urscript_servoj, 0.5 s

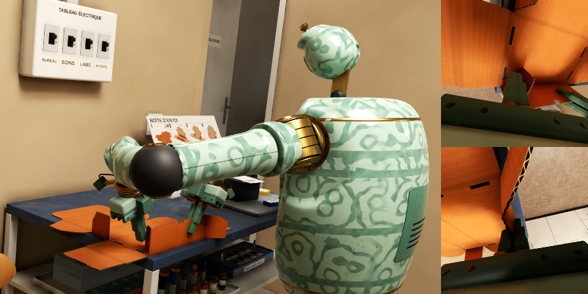R joints 86 3 -95 102 -128 70 -5, 358 156 922, 1 48 -88, -100 4 1, 3. L joints 68 74 -71 117 120 -85 60, 401 290 920, -1 -36 -93, -4 -93 36, 0. Torso joints 314. Base. Camera -373 1201 1317, 53 -84 -14, -83 -55 12
servoj([1.5023, 0.0578, -1.6561, 1.7850, -2.2364, 1.2180, -0.0948]) # right
rq_move(249) # right
servoj([1.1874, 1.2964, -1.2376, 2.0369, 2.1012, -1.4831, 1.0542]) # left
rq_move(255) # left
set_torso([0.314])
set_base([0.000, 0.000, 0.0000])

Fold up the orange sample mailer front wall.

servoj([1.5008, 0.0529, -1.6612, 1.7756, -2.2318, 1.2199, -0.1032]) # right
rq_move(255) # right
servoj([1.1683, 1.3105, -1.2472, 2.1750, 2.0270, -1.4350, 1.1643]) # left
